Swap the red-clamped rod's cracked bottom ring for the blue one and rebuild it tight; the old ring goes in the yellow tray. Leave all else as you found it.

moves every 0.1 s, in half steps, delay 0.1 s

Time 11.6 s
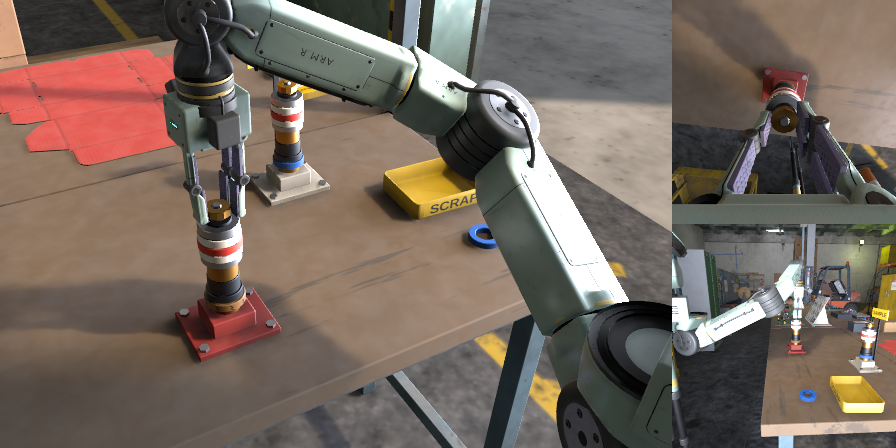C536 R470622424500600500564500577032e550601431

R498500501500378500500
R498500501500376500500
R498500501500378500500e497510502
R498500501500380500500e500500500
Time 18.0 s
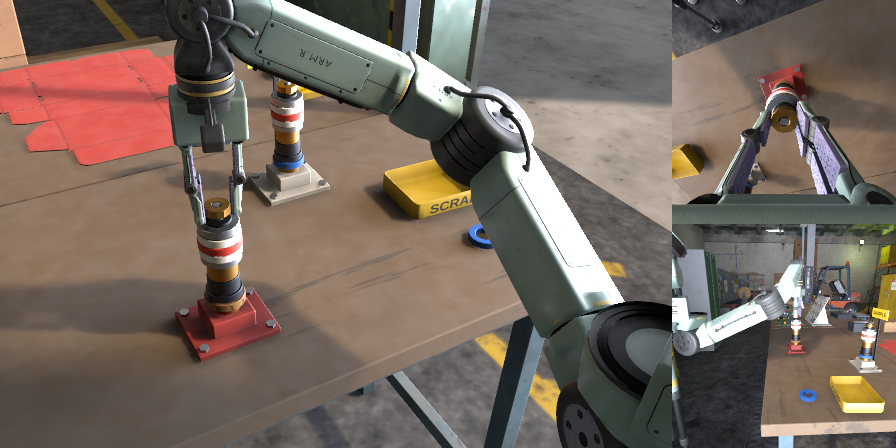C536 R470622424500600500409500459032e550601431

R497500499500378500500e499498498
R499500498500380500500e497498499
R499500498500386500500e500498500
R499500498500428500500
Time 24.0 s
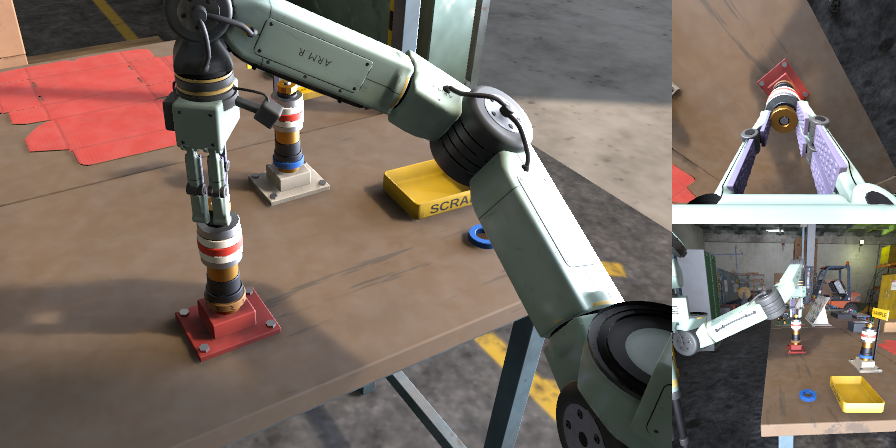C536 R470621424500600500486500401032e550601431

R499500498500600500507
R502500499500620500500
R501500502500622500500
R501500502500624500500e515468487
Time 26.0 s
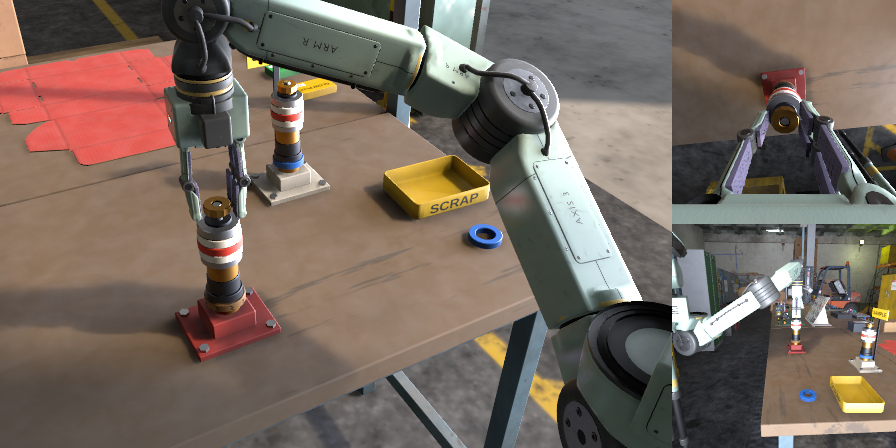C536 R470621424500600500599500517039e554591427

R500500500500622500500e500502500
R500500500500622500500e502496499
R500500500500604500483e498506504
R500500500500524500500
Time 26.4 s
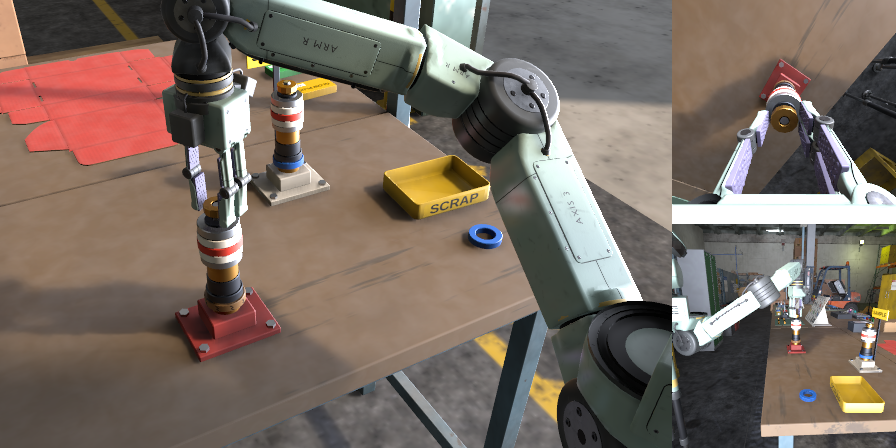C536 R470621424500600500577500437038e554591427

R500500500500432500500
R500498500500388500500
R498498501500380500500
R498498501500376500500e485530510
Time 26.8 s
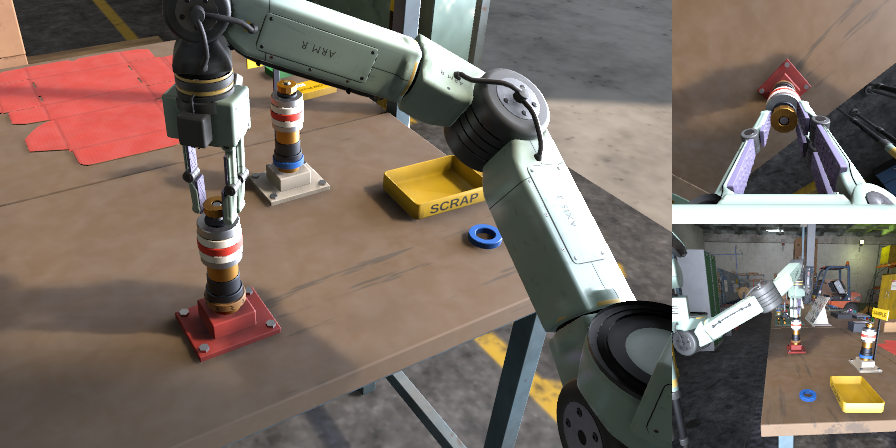C536 R470621423500600500600500497032e552596429

R498498501500378500500
R498498501500380500500
R498496501501380502500e495510503
R498496501501380502500e498500501
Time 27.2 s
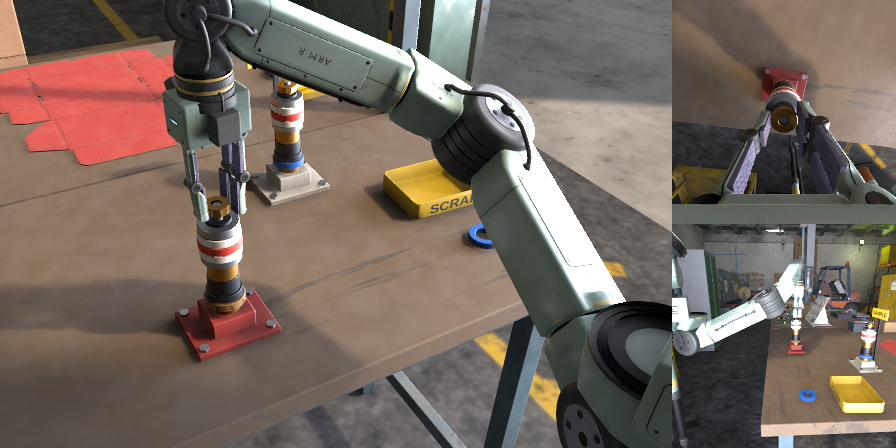C536 R470621424500600500564500577032e550601431

R497496499501378502500e499498498
R497496499501378502500e499496498
R497496499500378500500e501496497
R497496499500380500500e499496498
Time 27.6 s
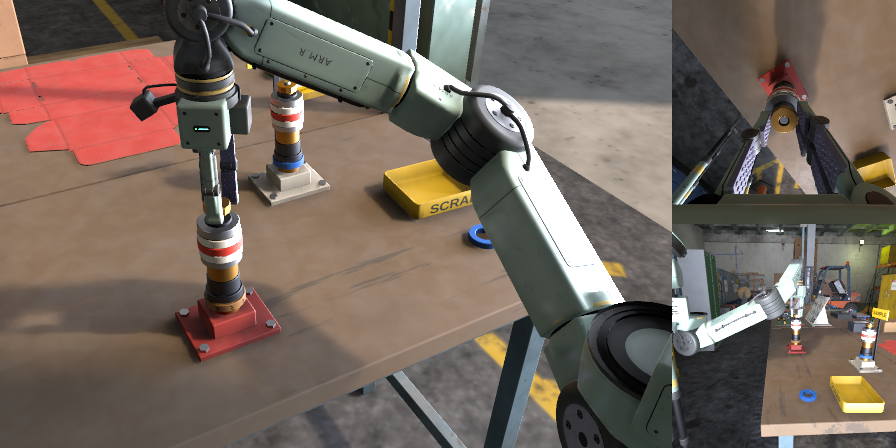C536 R470621424500600500480500598032e550601431

R497496499500380500500e499498498
R497494499500376500500e498496497
R497494499498378501500e501496497
R497494499498378501500e499496498
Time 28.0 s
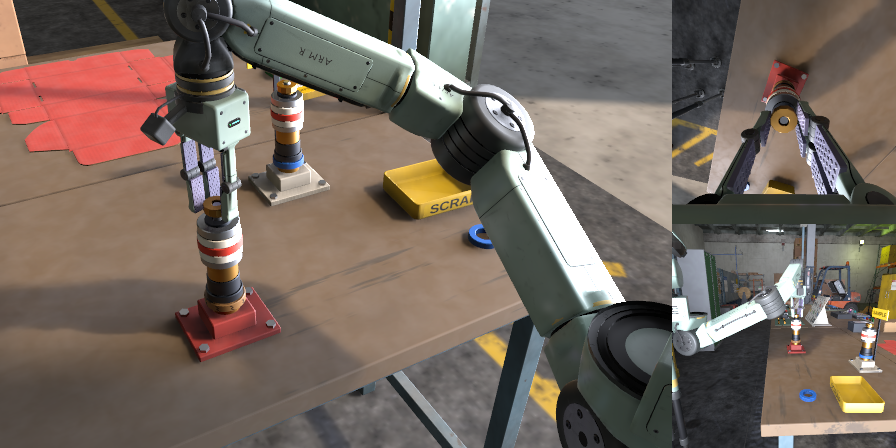C536 R470621424500600500416500555032e550601430

R499494498500378500500e498496497
R499494498500378500500e498496497
R499494498500380500500e498496497
R499492498500378500500e498494497
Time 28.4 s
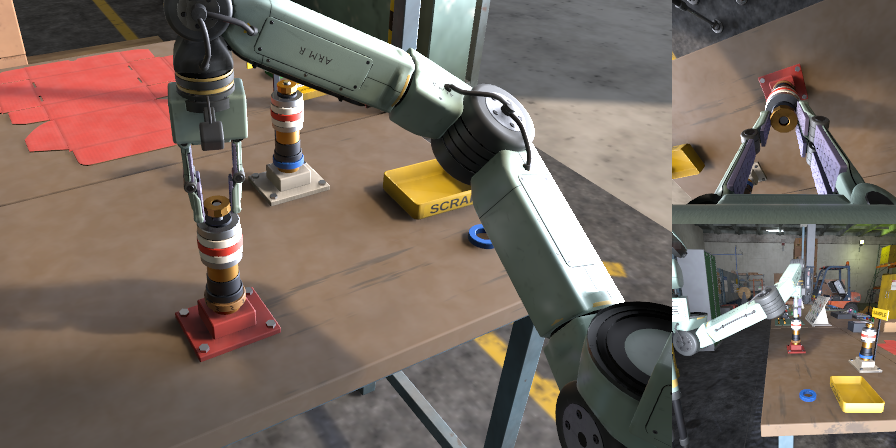C536 R470620424500600500409500458032e550600430

R499496498500378500500e496496498
R500500500500380500500e497498499
R500500500500388500500e499498498
R500500500500426500500
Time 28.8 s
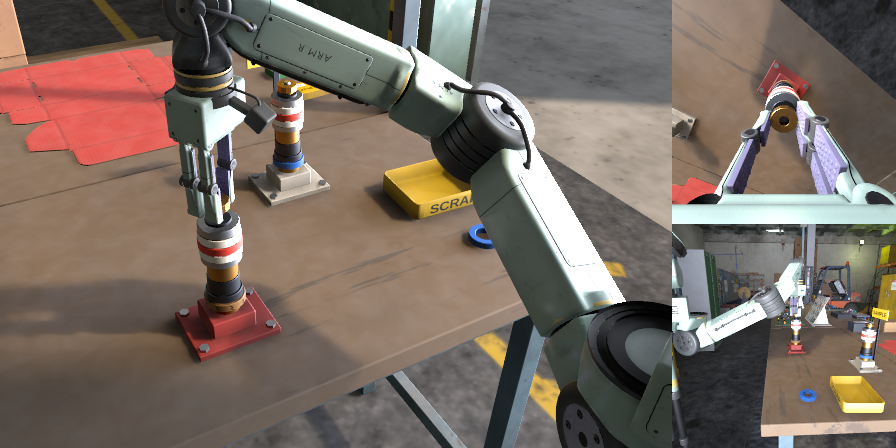C536 R469620424500600500474500403032e550600430

hold
hold
hold
R500486500e500486493
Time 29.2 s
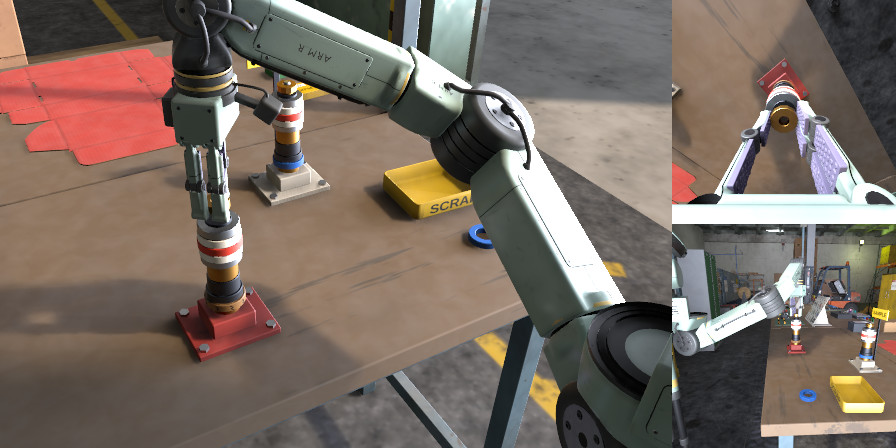C536 R469620424500600500485500401032e550600430

R501474502e501474487
R509470513500506500500e509472489
R517474529500512500500e517476493
R531484554500522500500e531486503
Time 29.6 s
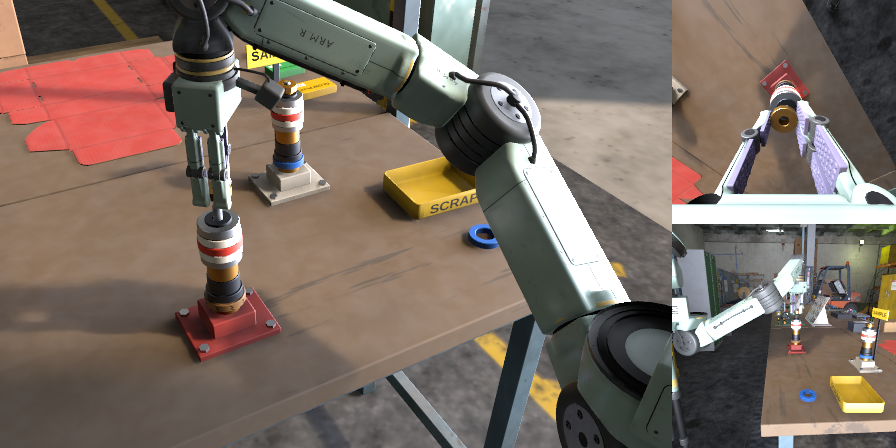C536 R471615426500600500481500402032e552595428

R546496575502532499500e541496511
R551508586500536500500e547504516
R551520586500538500500
R548538581502536499500
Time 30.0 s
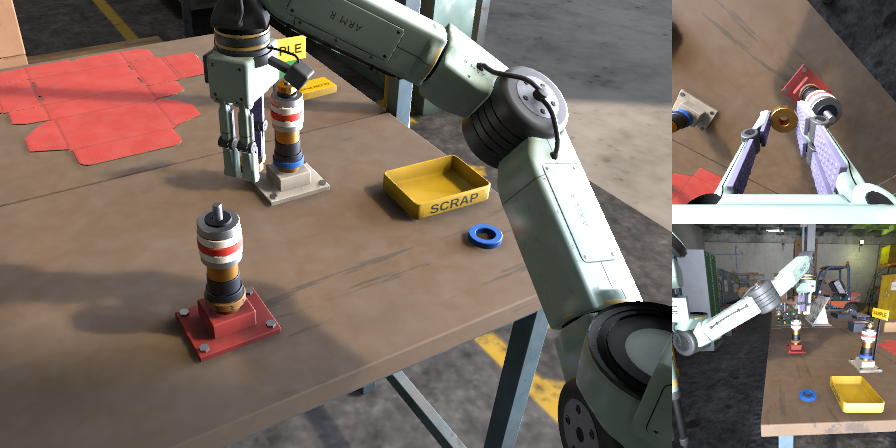C536 R481616444500600499457499410032e561595431

R544554576502532499500
R537570565500526500500
R531584554500522500500
R525594541500518500500
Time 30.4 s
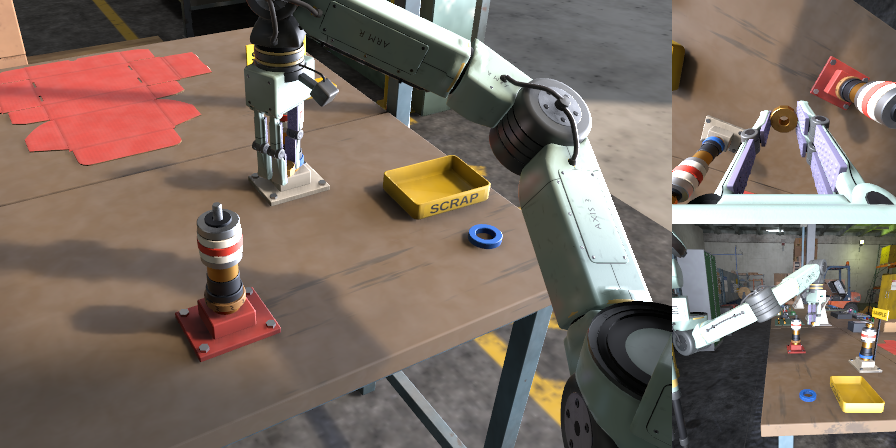C536 R490631458500600500439500421032e571603436

R519598531500514500500
R512602521501508502500
R507604514501506502500
R504596509500504500500
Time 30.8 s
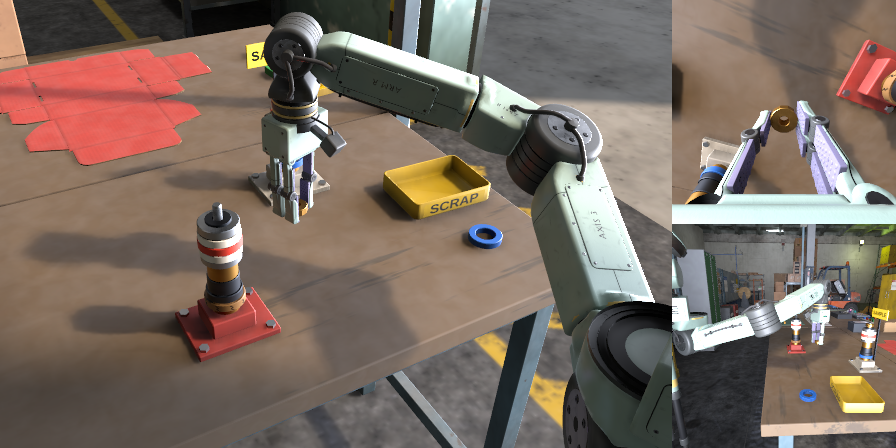C536 R493653463500600500433500426032e577614441

R503588505
R501568502
R500542500
R500522500
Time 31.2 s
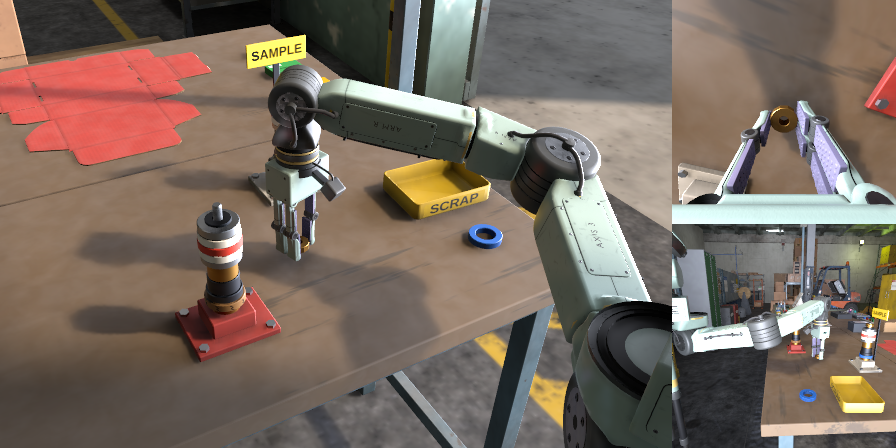C536 R493668464500600500433500426032e579621443

R500510500
hold
hold
R500502500500500500510
R500502500500500500509
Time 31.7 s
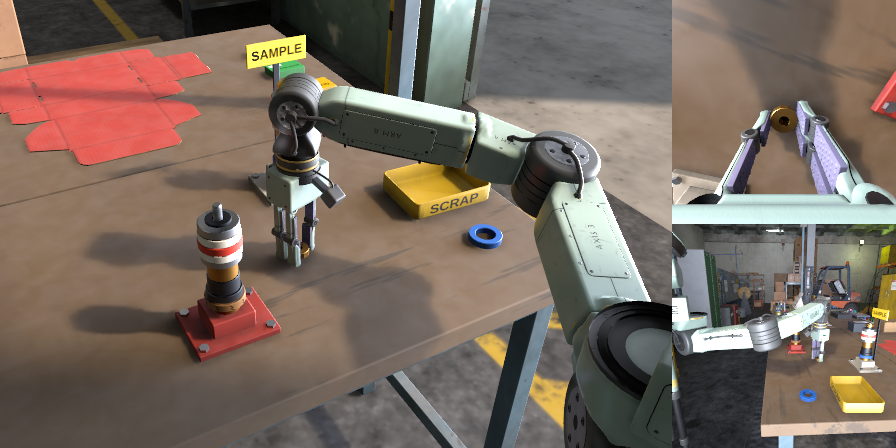C536 R493669464500600500433500426032e580622443

hold
hold
hold
R500498500
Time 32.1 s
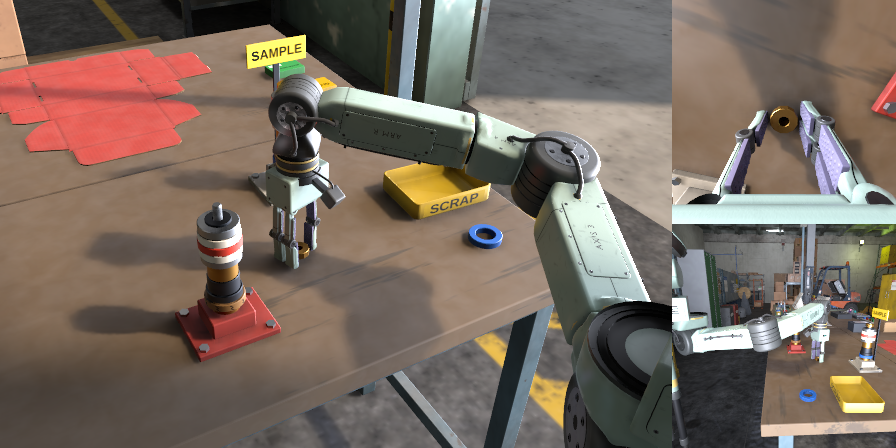C536 R493669464500600500433500426041e580622443

R500492500500500500506
R500478500
R499454498
R499428498
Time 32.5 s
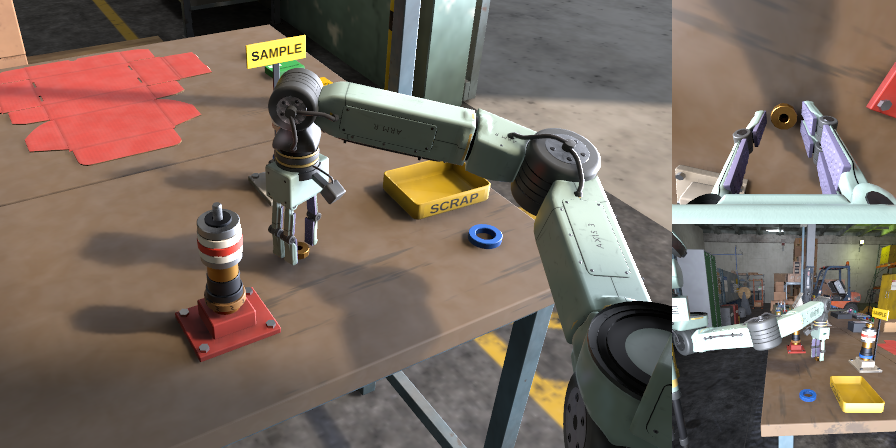C536 R493664464500600500433500426047e579619442

R499406496
R498394494
R495390489
R490392485
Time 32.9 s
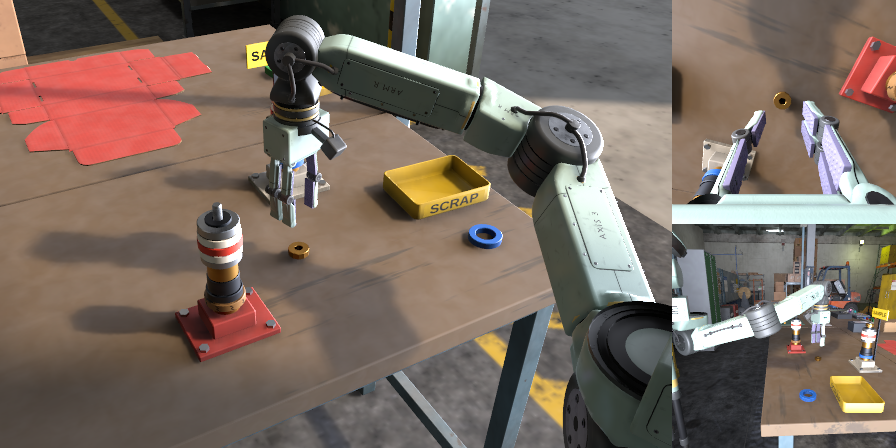C536 R492643463500600500433500426047e575609439

R485392478
R481396469
R474408455500500500524
R465424437
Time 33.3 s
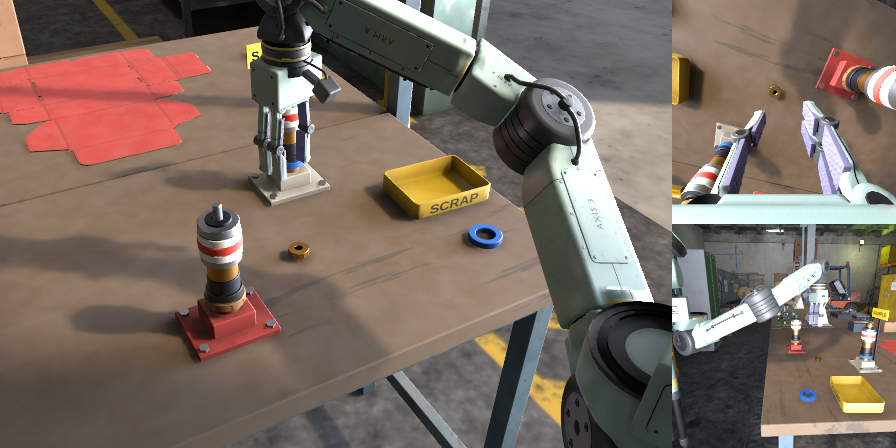C536 R488621456500600500433500426047e567598434

R456452424
R448480412e461476478
R444496407
R443502406
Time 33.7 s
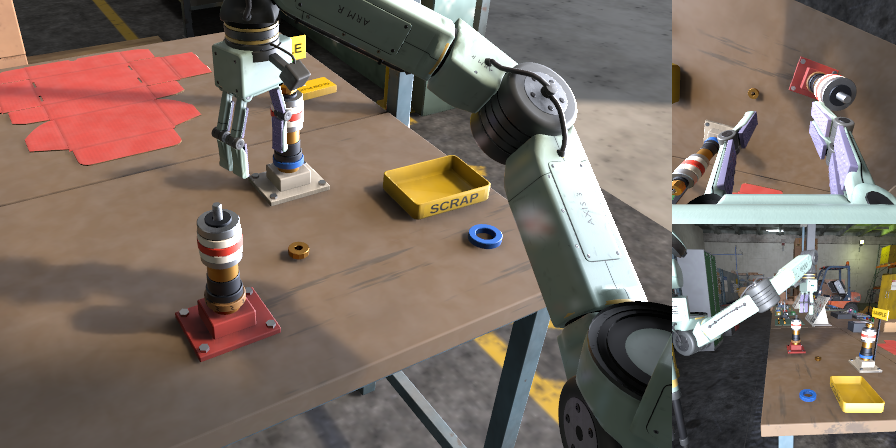C536 R478614438500600500433500426071e558592429

R452510419
R462526436500500500500
R478548464
R491572487
